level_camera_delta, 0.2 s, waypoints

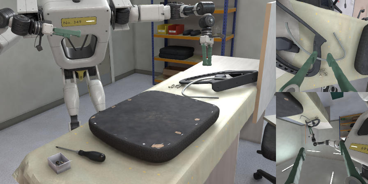R -337 184 1384, 80 27 53, -58 14 80, 124. L 405 417 1599, -1 95 -30, -63 -25 -74, 36. Camera 580, -1 34 94, 100 4 0

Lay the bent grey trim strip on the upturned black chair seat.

R499499501500500500500 L509504495505492497500
